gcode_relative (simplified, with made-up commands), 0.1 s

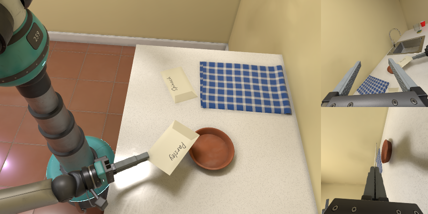R 385 -210 100, 87 49 -6, -5 -4 -100, 1. L 343 200 394, 71 -70 -7, -67 -63 -40, 80. Camera 448 -529 829, -4 56 -83, 100 9 1

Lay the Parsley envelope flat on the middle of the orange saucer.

T1 G91 G1 X20.8 Y4.1 Z-0.1 A-0.5 B0.8 C1.2 S0.0
